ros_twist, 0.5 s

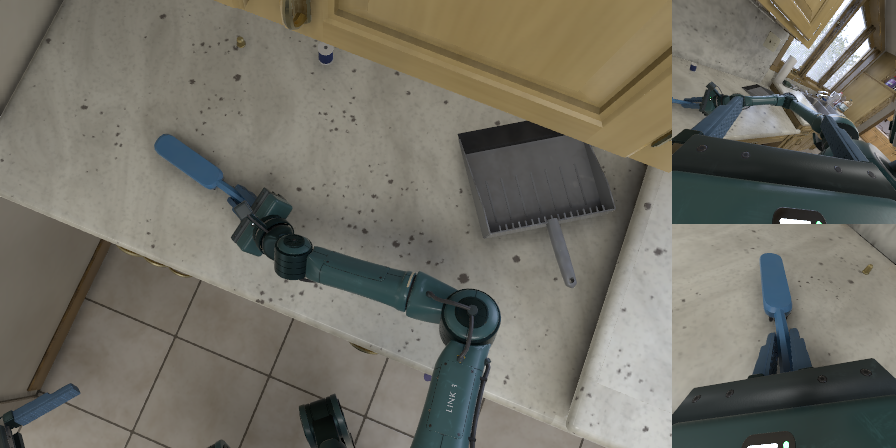R 636 -172 37, 79 26 -56, 49 -81 32, 18. L 335 84 401, 13 -99 -7, -91 -15 38, 110. Camera 323 -230 1149, 17 -8 -98, -39 -92 1

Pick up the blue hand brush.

right_twist: {linear: {x: 0.014, y: -0.014, z: 0.088}, angular: {x: 0.01, y: 0.00, z: -0.06}}
right_gripper: {position: 0.000}
left_twist: {linear: {x: 0.000, y: 0.000, z: 0.000}, angular: {x: 0.00, y: 0.00, z: 0.00}}
left_gripper: {position: 0.110}
